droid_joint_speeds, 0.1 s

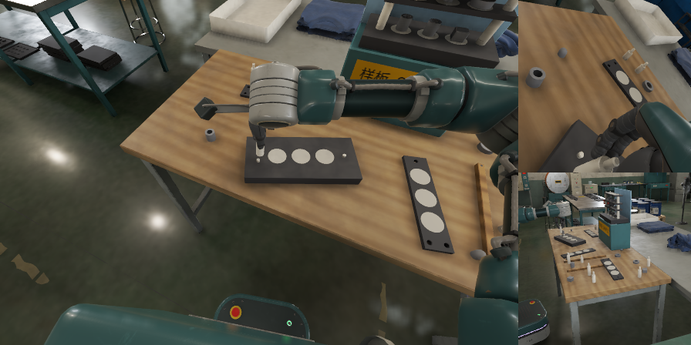R joints 96 24 -94 119 57 -82 84, 471 69 111, -1 -2 -100, 97 25 -1, 12, tips 15 31 124, 24 59 125, 6 59 125, -10 43 56, -22 42 51. Torso joints 616. Base. Camera 123 10 505, 54 9 -84, 17 -99 0

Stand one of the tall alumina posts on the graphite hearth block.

[-0.07, -0.03, -0.05, 0.01, -0.10, 0.01, 0.06, 1.00, 0.000, 0.000, 0.000, 0.000, 0.000, 0.000, 0.000, 0.000, 0.000, 0.000, 0.000, 0.000, 0.000, 0.000, 0.000, -0.001, 0.000, 0.000, 0.00]
